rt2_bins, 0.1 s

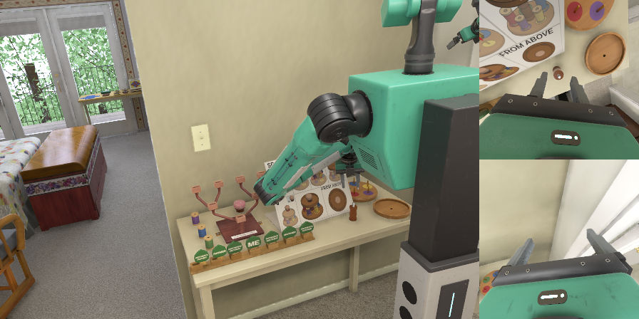R 473 -541 685, 85 -31 -43, -17 -93 33, 110. L 389 -4 161, 12 -15 -98, -42 -90 9, 47. Base. Camera -795 675 849, 91 -17 -38, -21 -97 -9

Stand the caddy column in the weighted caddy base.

0 128 128 128 128 128 128 0 123 127 116 136 135 136 145 128 128 128
